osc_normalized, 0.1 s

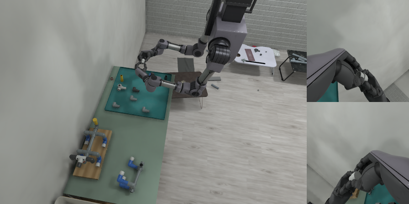R 532 -16 291, 3 100 3, 99 -4 14, 20, tips 15 27 124, 22 63 125, 5 63 125, -11 40 58, -27 38 53. L 535 21 293, 3 -100 0, -99 -3 -14, 14, tips 15 -29 124, 21 -58 125, 5 -58 125, -12 -43 55, -28 -40 51. Base. Camera 301 1163 1428, 6 -57 -82, -99 -15 3

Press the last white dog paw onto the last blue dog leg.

[0.000, 0.000, 0.000, 0.000, 0.000, 0.000, 0.89, 0.000, 0.000, 0.000, 0.000, 0.000, 0.000, 0.000, 0.000, 0.000, 0.000, 0.000, 0.000, 0.000, 0.000, 0.000, 0.000, 0.004, 0.000, 0.000, 0.000, 0.000, 0.68, 0.000, 0.000, 0.000, 0.000, 0.000, 0.000, 0.000, 0.000, 0.000, 0.000, 0.000, 0.000, 0.000, 0.000, 0.000, 0.000, 0.000, 0.000]
